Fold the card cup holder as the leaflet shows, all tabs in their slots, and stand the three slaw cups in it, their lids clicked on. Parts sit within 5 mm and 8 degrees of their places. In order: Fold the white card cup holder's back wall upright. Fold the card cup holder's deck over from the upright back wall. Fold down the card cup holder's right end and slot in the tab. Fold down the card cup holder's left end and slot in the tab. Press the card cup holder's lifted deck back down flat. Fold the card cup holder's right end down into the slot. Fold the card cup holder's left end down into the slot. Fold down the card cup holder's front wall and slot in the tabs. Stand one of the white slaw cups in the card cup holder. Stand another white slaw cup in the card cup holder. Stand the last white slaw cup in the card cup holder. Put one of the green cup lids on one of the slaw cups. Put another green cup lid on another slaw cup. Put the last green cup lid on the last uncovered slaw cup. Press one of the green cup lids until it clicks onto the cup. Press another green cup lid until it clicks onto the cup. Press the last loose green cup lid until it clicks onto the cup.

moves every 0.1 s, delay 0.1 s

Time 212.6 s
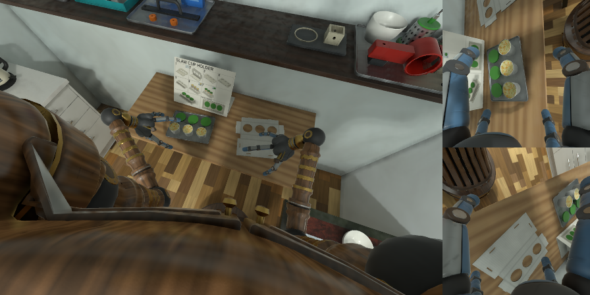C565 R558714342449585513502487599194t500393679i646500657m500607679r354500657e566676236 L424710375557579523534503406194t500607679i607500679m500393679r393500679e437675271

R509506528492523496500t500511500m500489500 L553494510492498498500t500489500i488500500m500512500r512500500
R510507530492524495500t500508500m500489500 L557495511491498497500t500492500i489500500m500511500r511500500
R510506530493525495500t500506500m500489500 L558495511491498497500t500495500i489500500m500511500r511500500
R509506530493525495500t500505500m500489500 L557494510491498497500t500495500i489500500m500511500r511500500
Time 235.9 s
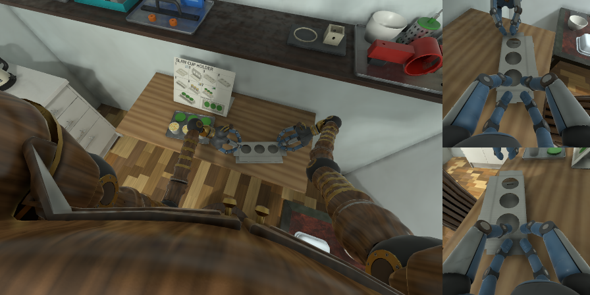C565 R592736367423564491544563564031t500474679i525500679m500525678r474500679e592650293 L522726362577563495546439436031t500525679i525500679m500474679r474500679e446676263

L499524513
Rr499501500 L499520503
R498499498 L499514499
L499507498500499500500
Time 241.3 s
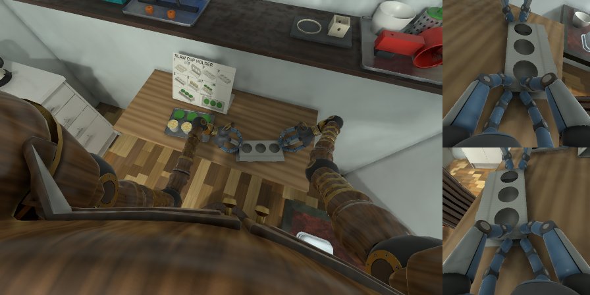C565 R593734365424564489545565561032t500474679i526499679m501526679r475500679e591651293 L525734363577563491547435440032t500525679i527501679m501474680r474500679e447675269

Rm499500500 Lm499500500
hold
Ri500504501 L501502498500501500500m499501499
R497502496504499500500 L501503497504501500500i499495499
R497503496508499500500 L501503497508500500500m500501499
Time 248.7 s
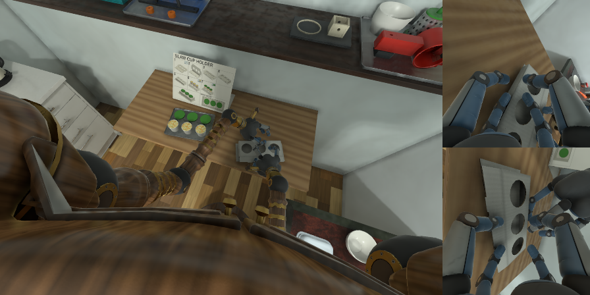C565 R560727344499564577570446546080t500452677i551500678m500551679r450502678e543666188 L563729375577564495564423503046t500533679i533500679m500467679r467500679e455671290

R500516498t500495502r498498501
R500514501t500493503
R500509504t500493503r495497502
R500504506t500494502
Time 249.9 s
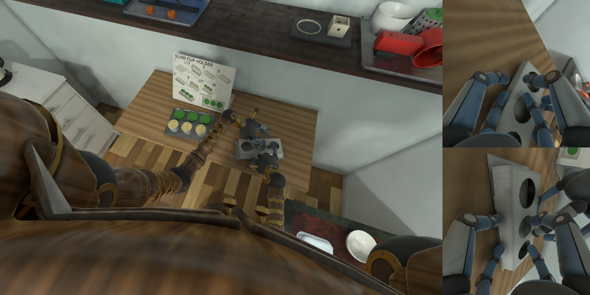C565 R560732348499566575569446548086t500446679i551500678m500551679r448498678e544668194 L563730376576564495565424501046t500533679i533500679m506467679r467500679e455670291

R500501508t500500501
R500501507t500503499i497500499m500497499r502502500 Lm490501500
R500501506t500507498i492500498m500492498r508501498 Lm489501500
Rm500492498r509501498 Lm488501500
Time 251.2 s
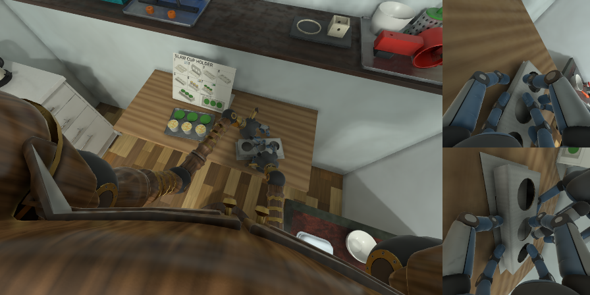C565 R560733350499566575570446548082t500449679i550500679m500550678r450498678e544669195 L563730376576565496565424501045t500533679i533500679m502468678r467500679e455670291

Rt500501500 Lm483498500
R499499501
R499499497 L501502494m483498500
R500498493 L501502495
R500495490 L500500498
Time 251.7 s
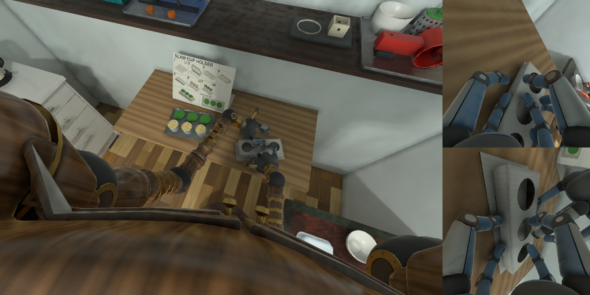C565 R560733348499565576570446547083t500448679i551500678m500550678r449498678e544668193 L563730376576565496565424502045t500533679i533500679m495468679r467500679e455670291

R500489489504500500500r500502500 L500497503m489498500
R499483491506500500500t500501500 L500494509m492498500
R499478496507500500500 L500492513m495498500
R500477502507500500500 L499491514m499499500
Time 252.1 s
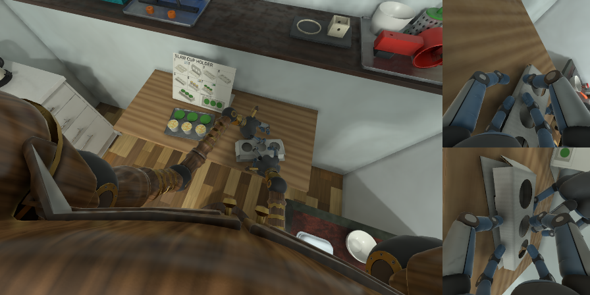C565 R559726345499560580570443544082t500449679i551500678m500550678r449500678e543666187 L563728380576564495565424503047t500533679i533500679m485466679r467500679e456669295

R500485510506500500500t500499500i501500500m500501500r499500500 L499492511m503499500
R500493516505500500500t500499500 L499492508m505500500
R499501514 L500493503m505501500
R499506508 L500494500m504501500
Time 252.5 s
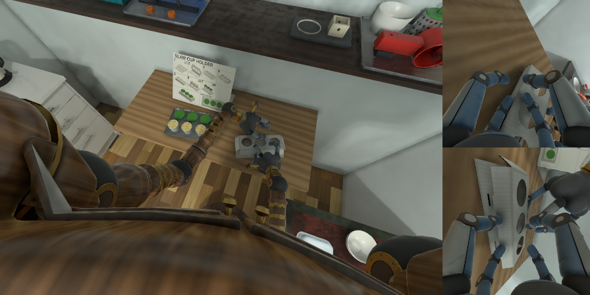C565 R559723350499555583570441540084t500448679i552500678m500551678r449500678e545667189 L563725384576564495565424503047t500533679i533500679m491466679r467500679e457668298

R500508504501501500500 L500494498m503501500
R500507501 L499493498m503501500
R499505499 L499493498m504501500
L500492499m505501500
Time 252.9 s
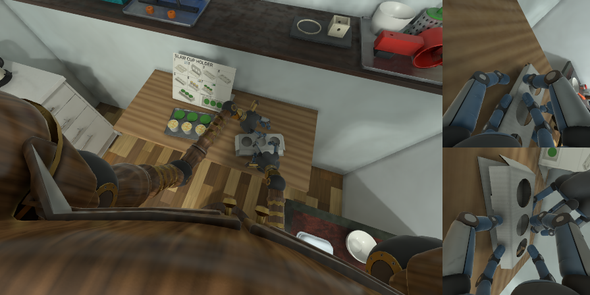C565 R559726351499555584570440539084t500448679i552500678m500551678r448500678e545667191 L563722383576564495565424503047t500533679i533500679m496466679r467500679e456668297

R500494498 L500492499m505501500
R500487496498500500500 L500493500m502501500
R500482491495500500500 L499494499
R500481487494500500500 L499494499
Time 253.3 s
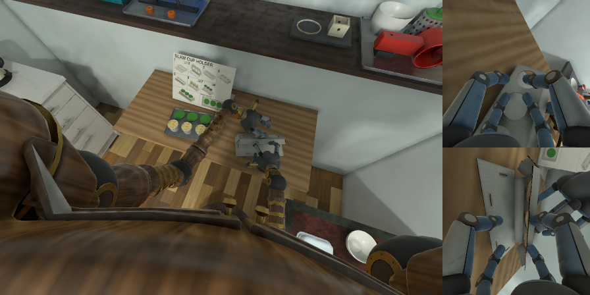C565 R560721349499557582570442541084t500448679i552500678m500551678r448500678e543667189 L563720383576564495565424503046t500533679i533500679m501467679r467500679e456668297

R499484486494500500500 L500495499
R499489487494500500500 L500496499
R500495493496500500500e502501500
R500498498
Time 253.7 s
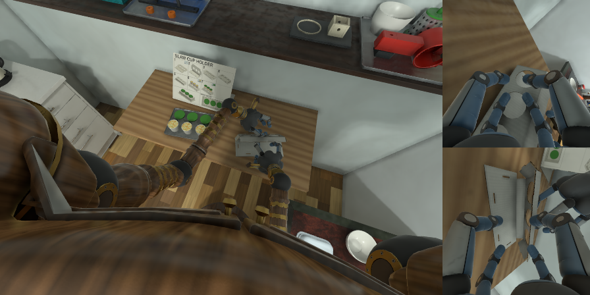C565 R560717344499564577570445546084t500448679i552500678m500551678r448500678e542666188 L563718383576564495565424503046t500533679i533500679m500467679r467500679e456668297

hold
hold
R512490495t500502500i498500500m500498500r502500500 L501500499497503502500
R526481491499500501500t500508500i493500500m500493500r507500500 L502502498495505504500
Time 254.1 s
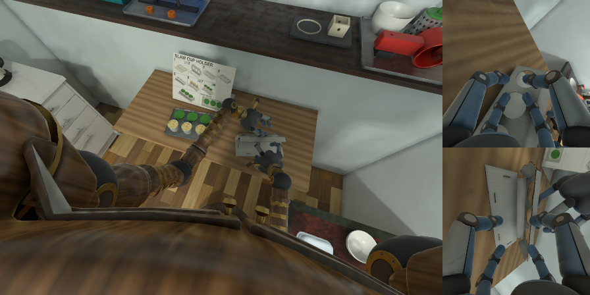C565 R562715344500564577570445546083t500448679i552500678m500551678r449500678e543666187 L563718383576565493565425504046t500533679i533500679m500467679r467501679e457667299

R537479493493497506500t500512500i489500500m500489500r511500500 L502502496496506506500
R541482498488495512500t500512500i489500500m500489500r511500500 L502502494498506506500
R535490503484493516500t500512500i489500500m500489500r511500500 L503502493501506506500
R528497507482492517500t500512500i489500500m500489500r511500500 L502502491503505506500
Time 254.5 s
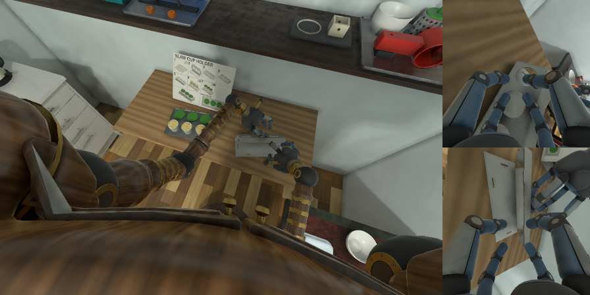C565 R577709342484574566574464557057t500463679i540500679m500539679r460500679e551671200 L564720381569571484572430500046t500533679i533500679m500467679r468501679e459665305

R524500509482491518500t500512500i489500500m500489500r511500500 L501501489507503504500r500499500
R523500508481491518500t500505500i489500500m500490500r511500500 L499500487511501502500
R523500508481491518500t500504500i495500500m500495500r505500500 L499500485513500500500
R523500508481491518500t500501500 L499500484513500500500r499499499
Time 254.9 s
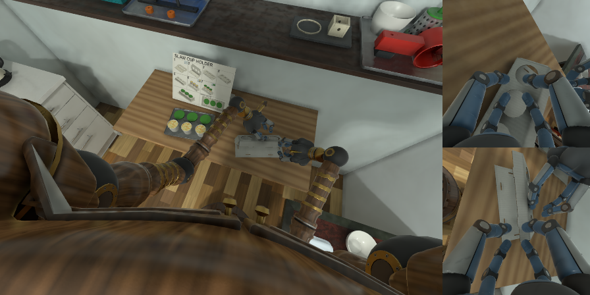C565 R586709345457580541570501571036t500473679i528500679m500528679r472500679e563676229 L564721376565575493575434488046t500533679i533500679m500467679r468500679e457668296

R518500506485493513500t500507498i494500497m500493497r507500497 L499501487510500500500
R509499504492496507500t500501500i499500500m500499500r501500500 L500501493506500500500
R504500501496498504500t500504498i493500497m500493497r507500497 L499500497503500499500
R503499500496499503500t500497501i501500501m500501501r499500501 L498499496502500499500
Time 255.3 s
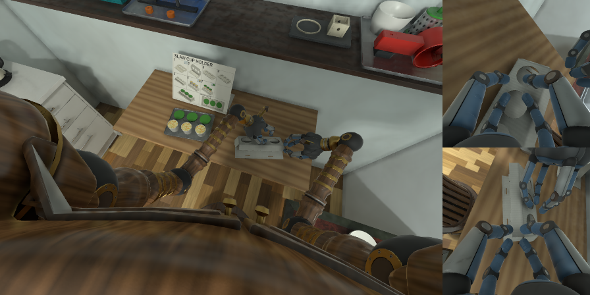C565 R591710346443578526563522575029t500476678i525500678m500524678r476500678e570674245 L564721373565576501575436481046t500533679i533500679m500467679r467500678e455671288

R503499501496499502500i501500501 L498499497502500500500r499500501
R502500501497498502500m500503502r497500502 L499500497502500500500
R502500501497498502500 L500500497502500500500
R502499502497499503500 L499500496503500500500
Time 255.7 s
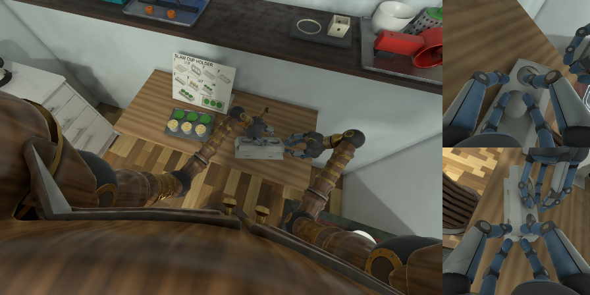C565 R592710347439577521560528575032t500474679i525500678m500525679r475500679e573673250 L564721372565576503575437479046t500533679i533500679m500467679r467500679e455671286

R503499501497499503500e510497510 L499500496
R503500500498499502500 L499500496502500500500r500500501
R503499502498499502500e514496506 L499499497503500500500
R501498503497498503500e519496505 L499500497r501500500
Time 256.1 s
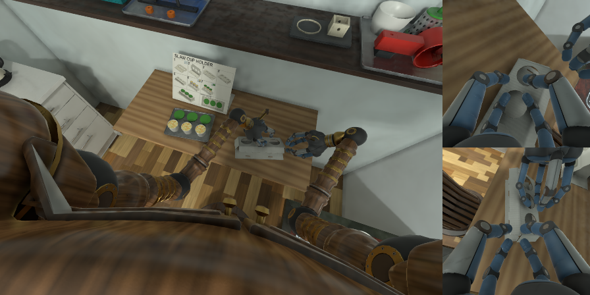C565 R593710348436575517558533575032t500474679i525500678m500525679r475500679e577672253 L564722371565576506575438477046t500533679i533500679m500467679r467500679e454672284

R504500500497498503500e522496503 L499500497502500499500
R506503505494497505500e531491511 L499501494505500499500
R508506513489496509500e545482524 L499501490508500500500
R510507519487496511500e551474535 L500502488509500500500
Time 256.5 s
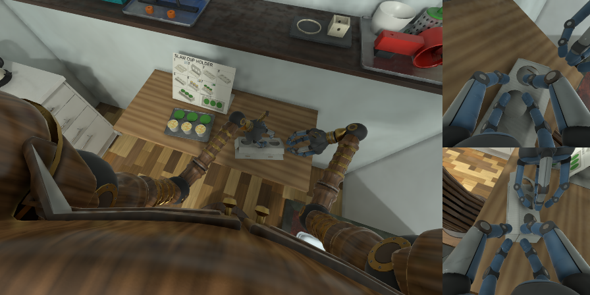C565 R596711351429570506551546573032t500474679i525500678m500525679r475500679e591668258 L564722369565575511574439472046t500533679i533500679m500467679r468500679e454673279

R505512528488497508500e543471541 L500503488510500500500r499500500
R496515537490499503500e530470546 L499503488511500500500
R491517536493500500500 L498503488511500500500
R490518528496501499500 L497503489510500499500
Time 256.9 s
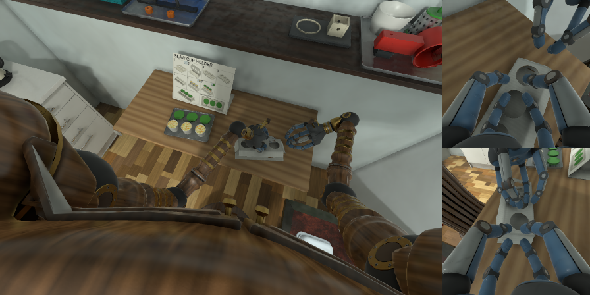C565 R596718364423563492544562565032t500474679i525500678m500525679r475500679e605655277 L564724364565573522575445463046t500533679i533500679m500467679r468500679e451675268

R493517516 L498502491507500499500
R496515506 L499501494505500500500r498500500
R498509501501500499500
L499500498
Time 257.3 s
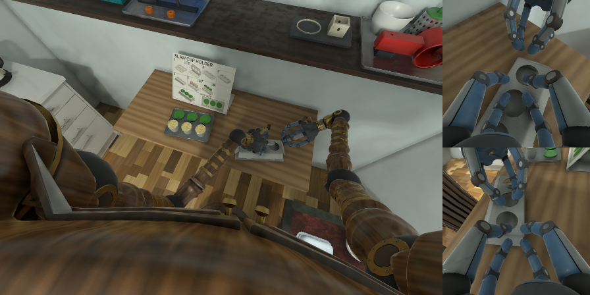C565 R595725368423563491544563564032t500474679i525500678m500525679r475500679e606651284 L564724362565571528575448459046t500533679i533500679m500467679r468500678e450675263

hold
Lr498499501
hold
Lr499499501
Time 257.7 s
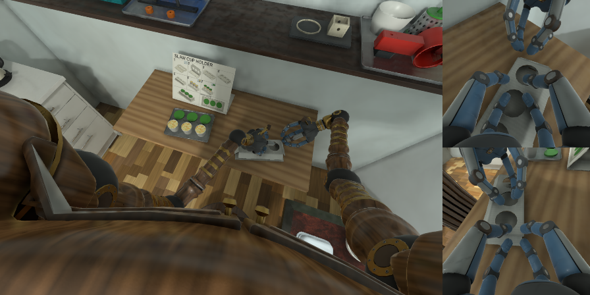C565 R595725369423564492545562564032t500474679i525500678m500525679r475500679e606651283 L564724362565571528575448459046t500533679i533500679m500467679r466500679e450675263

R498498499 L499499499
hold
R498498499
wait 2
R499507494500503500500 Lr501500500
R499515490500504500500
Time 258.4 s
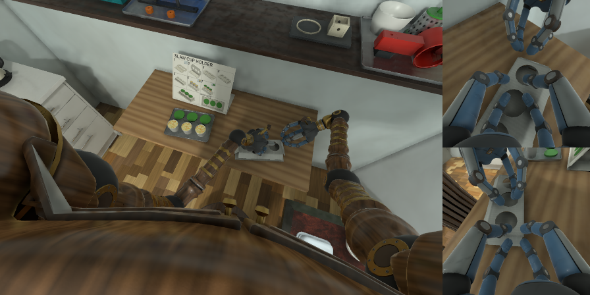C565 R594725368424564492545562564032t500474679i526500678m500525679r475500679e605652282 L564724362565571528575448459046t500533679i533500679m500467679r466500679e450675263

R499516491500503500500
R499512495
R498508498
R498505499 L498498500r499500500
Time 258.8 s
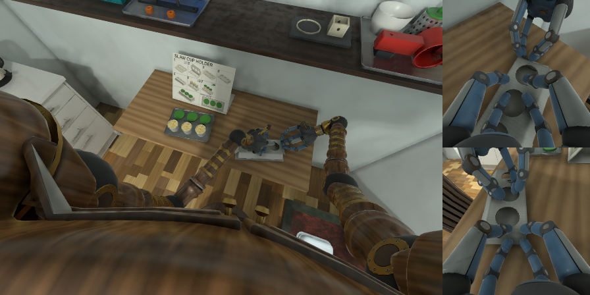C565 R595732366423564495547562562032t500474679i526500678m500525679r475500679e604653281 L564724362565571528575448459046t500533679i533500679m500467679r468500679e450675263

L494489502
L487481504500502499500
L471480507499507498500
L456484511498513497500
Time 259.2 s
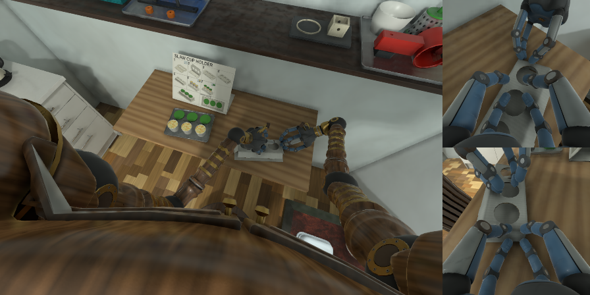C565 R594733366423564495547562562032t500474679i526500678m500525679r475500679e604653281 L560719363566570526573447457046t500533679i533500679m500468679r467500679e449676261

L446489514497518496500
L443494514497520496500
R499500499 L446497513497519496500
R499500499t500501500 L452500511496517497500
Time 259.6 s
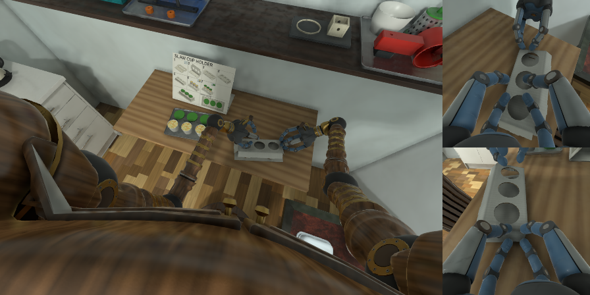C565 R595733366423564495547562562032t500474679i526500678m500525679r475500679e605653281 L537715368574567506557442442046t500533679i533500679m500468679r467500679e447675267

L462506508497514498500
L473514504498510498500
L486517500498506499500
L494515499
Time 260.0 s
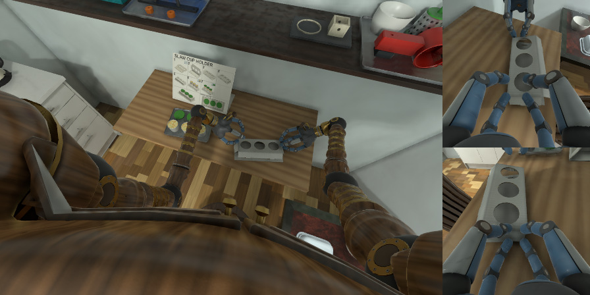C565 R595733365423564495547562562032t500474679i526500678m500525679r475500679e605653280 L523719370577564491544438435046t500533679i533500679m500468679r467500679e446674275

L498509498
hold
Rt500501499
hold
L499501499t500497500i497500500m500503500r503500500
